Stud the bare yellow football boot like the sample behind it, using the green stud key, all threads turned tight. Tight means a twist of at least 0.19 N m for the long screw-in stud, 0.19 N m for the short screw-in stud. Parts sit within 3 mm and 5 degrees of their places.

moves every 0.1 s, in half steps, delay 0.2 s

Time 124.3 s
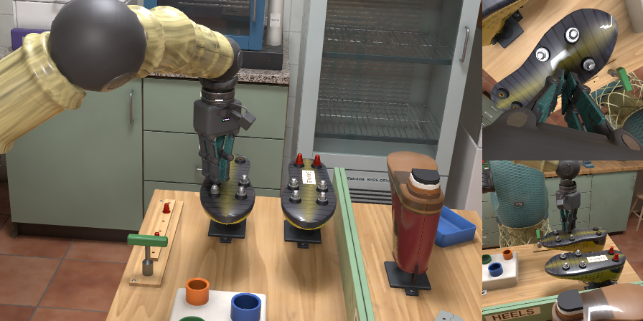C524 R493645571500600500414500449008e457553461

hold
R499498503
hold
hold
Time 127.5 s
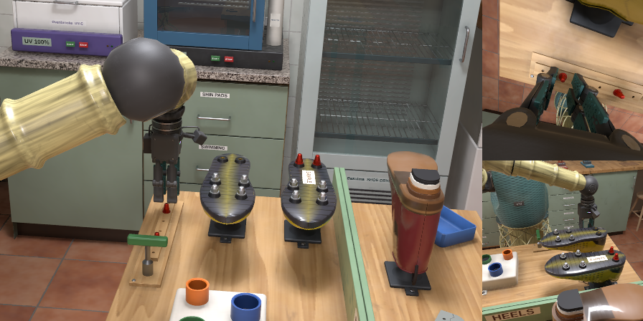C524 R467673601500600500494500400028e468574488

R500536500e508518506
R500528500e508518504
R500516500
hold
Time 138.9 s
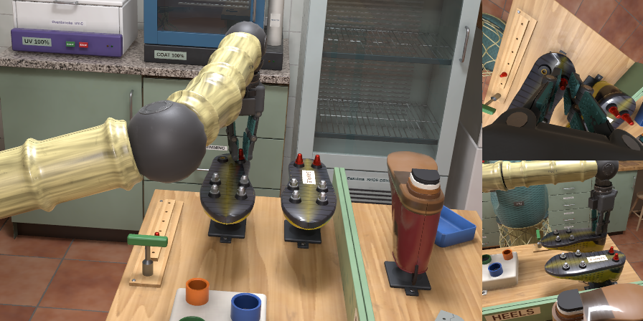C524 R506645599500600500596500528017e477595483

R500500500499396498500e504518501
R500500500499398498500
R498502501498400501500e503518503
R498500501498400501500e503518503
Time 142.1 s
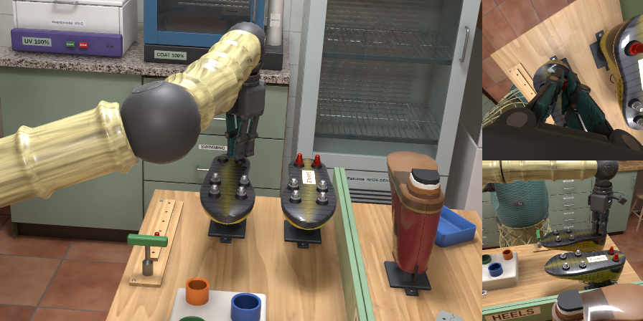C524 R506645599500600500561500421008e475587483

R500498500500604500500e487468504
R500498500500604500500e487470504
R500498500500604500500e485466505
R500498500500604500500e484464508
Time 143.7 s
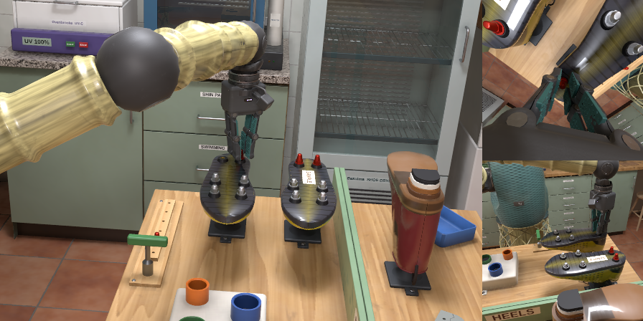C524 R506644599500600500410500456017e467571486

R498500501499396498500e517534494
R500500500499396498500e516536490
R500500500500396500500e515534495
R500500500498396501500e512532498
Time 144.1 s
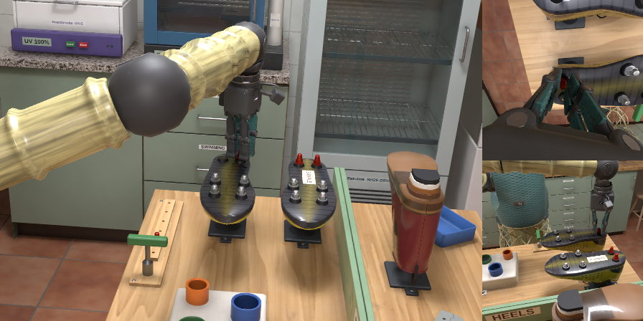C524 R506645599500600500469500405017e471579484

R498500501497396499500e511530501
R498500501499398498500e509526497
R500500500500396500500e509528497
R500500500500396500500e510528499
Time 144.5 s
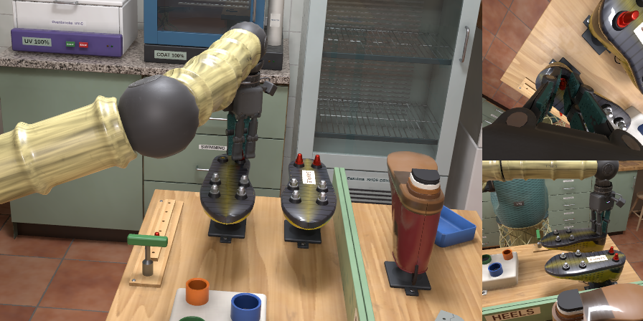C524 R506645599500600500546500411017e474586483

R500500500499396498500e509524501
R500500500499396498500e508526499
R498500501500398500500
R500502500498398501500e505522503
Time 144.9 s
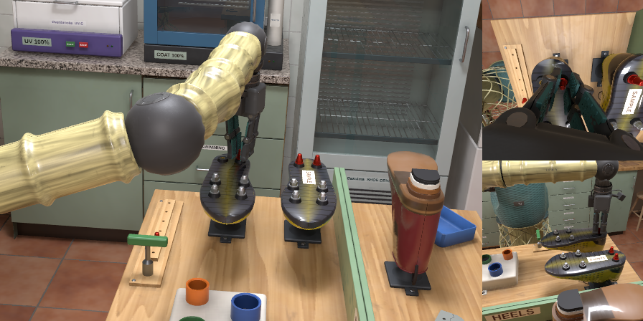C524 R506645599500600500596500471017e476592483

R500500500499396498500e507524502
R498500501499396498500e506522500
R500500500499398498500e504518501
R499500503500396500500e504516505
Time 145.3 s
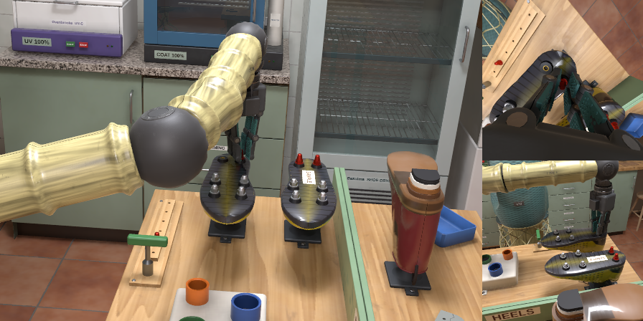C524 R506645599500600500588500547017e478597483

R500500500498398501500e503518503
R499500498499402498500e504518501
R500500500500402500500e504518499
R500500500500400500500e503514503
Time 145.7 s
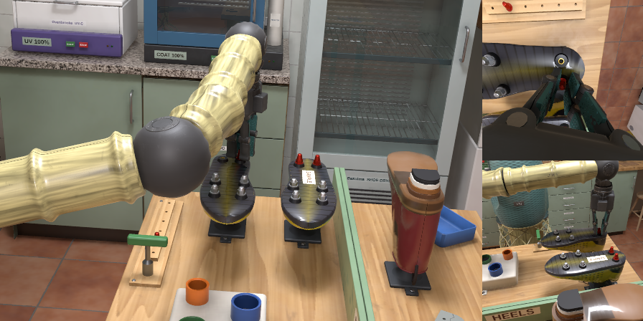C524 R506645599500600500529500596017e479601483

R498500501499400498500e503512501
R498500501499400498500e503514501
R500498500500420500490
R500500500500460500500
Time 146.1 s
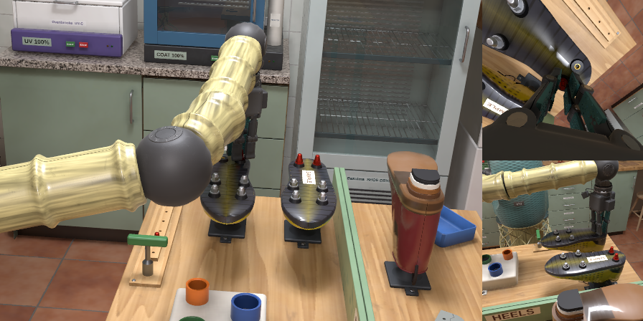C524 R506645599500600500455500589017e479605483

R500500500
hold
R500500500500520500500e501502502
R500500500500558500497e500498500
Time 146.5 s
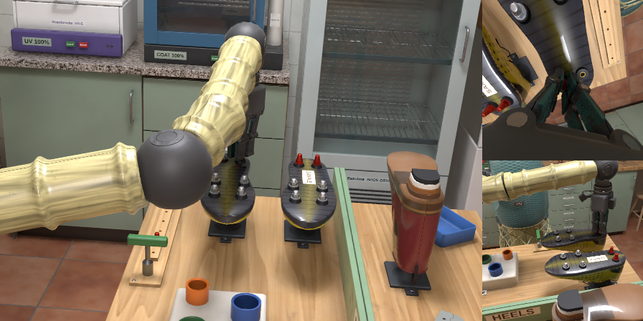C524 R506645599500600500426500567009e479605483

R500500500500588500500e498490501
R500500500501600502500e497488499
R500500500501600502500e497486499
R500500500500598500500e497486497
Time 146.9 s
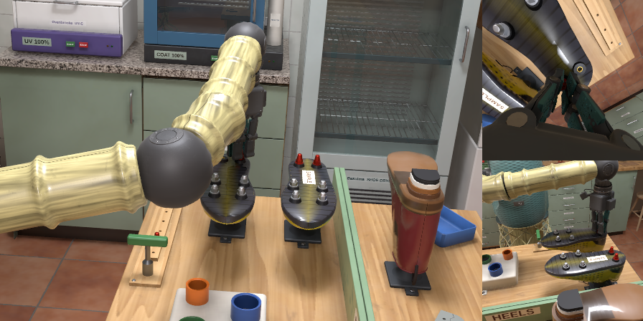C524 R506645599500600500457500590009e479604483

R500500500500600500500
R500500500500600500500e496482499
R500500500500600500500e496484501
R500500500500600500500e496484499
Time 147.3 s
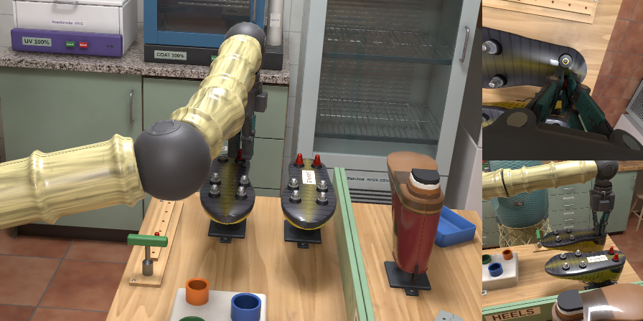C524 R506645599500600500531500595009e479601483

R500500500500602500500
R500500500501602502500e496480499
R500500500500604500500e496484499
R500500500500604500500
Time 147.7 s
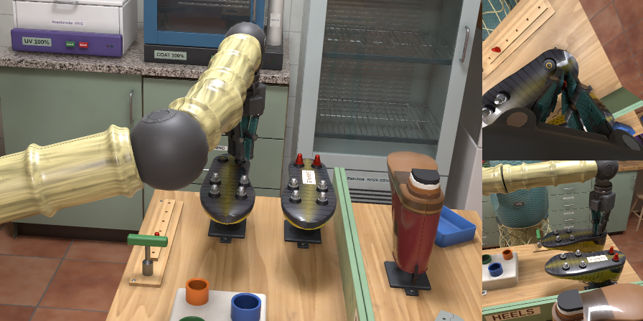C524 R506645599500600500588500547008e477597483

R500500500500602500500e493478498
R500500500500604500500
R500500500500604500500e492476501
R500498500500604500500
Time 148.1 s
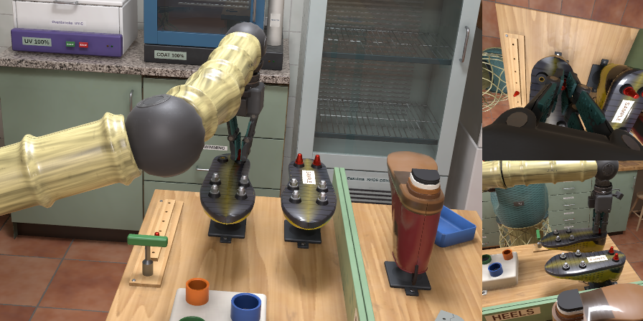C524 R506645599500600500595500470008e476592483

R500498500500604500500e491474503
R500498500500604500500
R500498500502604499500e490472501
R500498500502604499500
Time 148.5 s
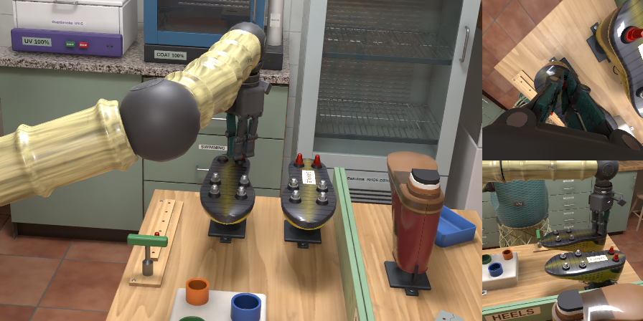C524 R506645599500600500546500411008e474586483

R500498500500602500500e487470506
R500498500500604500500
R500498500500604500500e484466508
R500498500500604500500
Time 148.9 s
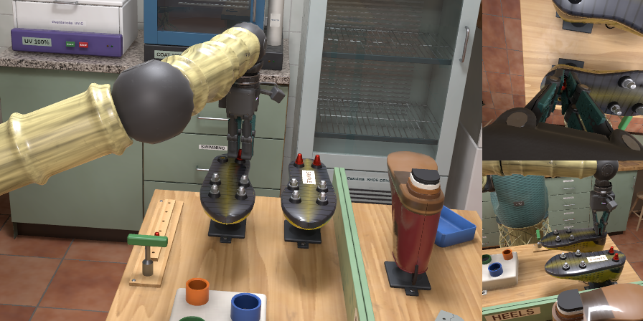C524 R506645599500600500469500405008e472580484

R500498500500604500500e482466510
R500498500500576500500
R500498500500534500500
hold
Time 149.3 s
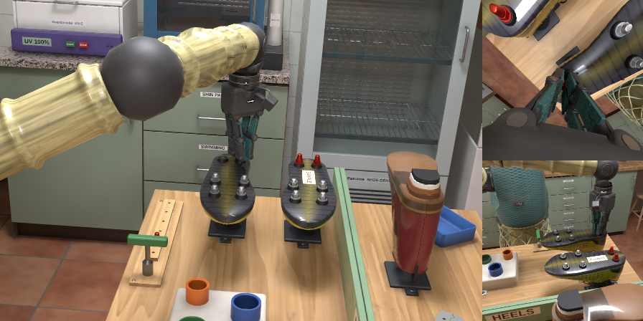C524 R506645599500600500410500456008e468572486

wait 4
R500496500
hold
hold
R500496500500500500508
R500494500500492500500
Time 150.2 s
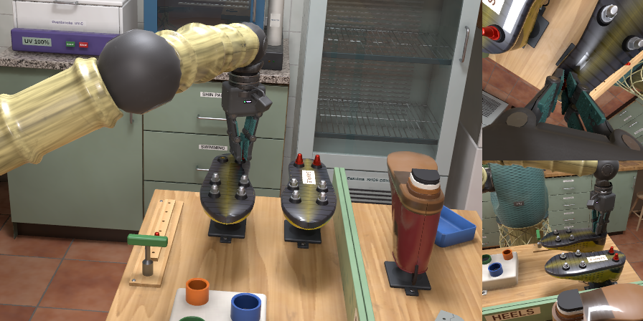C524 R506645599500600500405500470008e467571487

R500496500500456500500e508516493
R498502501500418500500e517532488
R500506500500400500500e520538489
R500502500499396498500e518536490
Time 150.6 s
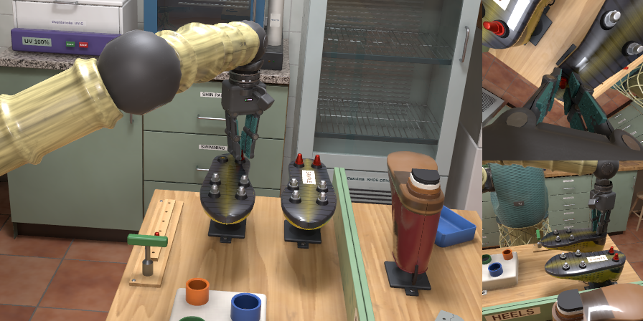C524 R506644599500600500410500456017e468572486

R498500501499396498500
R500500500500396500500e513530494
R500500500498396501500e515538495
R502500499499398498500e515538495
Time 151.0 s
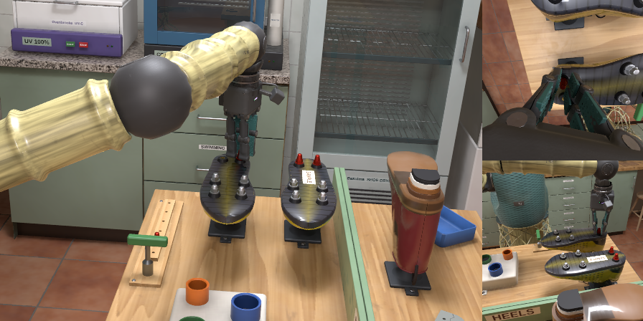C524 R506645599500600500467500406017e471579484

R500502500499398498500
R497500499498396501500e508524499
R498500501498396501500e510530499
R501502502500396500500e510530499
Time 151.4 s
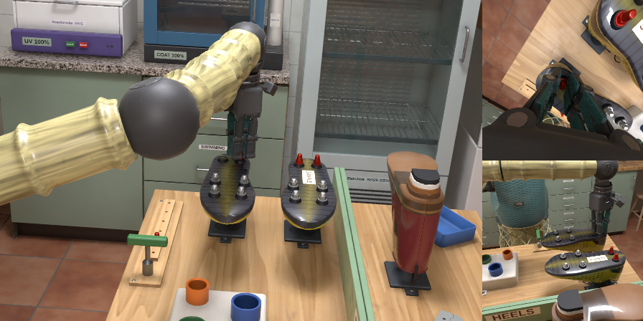C524 R506645599500600500544500410017e474586483

R500500500499396498500e508526497
R500498500499398498500e506522500
R498500501500396500500e506522500
R500502500500396500500e506522500
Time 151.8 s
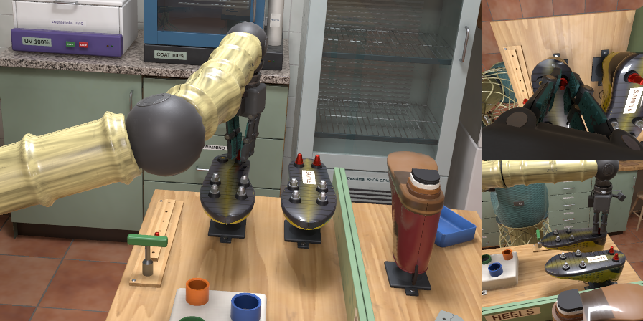C524 R506645599500600500595500468017e476592483

R500500500499396498500e506524500
R498498501499398498500
R498500501499400498500e505518503
R500500500500400500500e505522503
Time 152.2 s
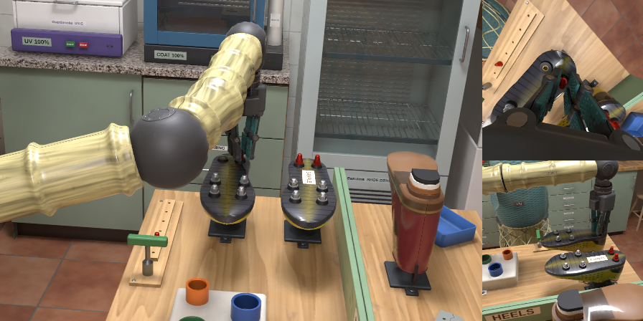C524 R506645599500600500589500545017e478598482

R500502500498400501500e503518503
R500500500497400499500e503516503
R498498501499402498500
R500500500500402500500e502512499
